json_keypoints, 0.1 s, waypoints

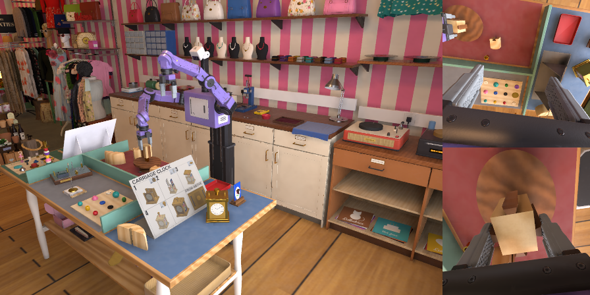R 570 -90 170, 0 -1 -100, -100 -4 0, 67. L 568 206 566, 0 0 -100, 0 100 0, 94. Base. Camera 1773 1727 934, -69 -63 -35, -67 74 -2
{"right": {"points": [569.9, -88.7, 290.4, 613.5, -87.8, 170.4, 526.2, -91.3, 170.4]}, "left": {"points": [568.4, 206.2, 686.4, 568.5, 263.2, 566.4, 568.5, 149.2, 566.3]}, "base": [0.0, 0.0, 0.000]}

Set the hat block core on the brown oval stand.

{"right": {"points": [568.3, -89.7, 285.9, 607.7, -88.9, 166.1, 530.1, -91.6, 165.8]}, "left": {"points": [567.5, 205.6, 686.1, 567.6, 262.6, 566.1, 567.6, 148.6, 566.1]}, "base": [0.1, 0.0, 0.000]}
